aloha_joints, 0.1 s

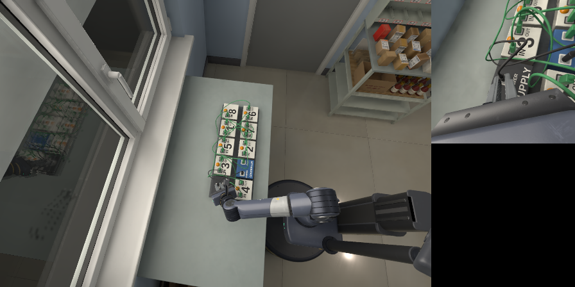R joints -11 28 83 -44 61 90, 575 -42 847, 33 -56 -76, -86 -50 0, 11. Torso joints 277. Base. Camera 554 168 1935, 6 -37 -93, -99 -14 -1
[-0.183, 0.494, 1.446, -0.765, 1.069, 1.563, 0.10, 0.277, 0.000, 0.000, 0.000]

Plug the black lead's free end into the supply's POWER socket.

[-0.182, 0.497, 1.448, -0.767, 1.065, 1.566, 0.00, 0.277, 0.000, 0.000, 0.000]
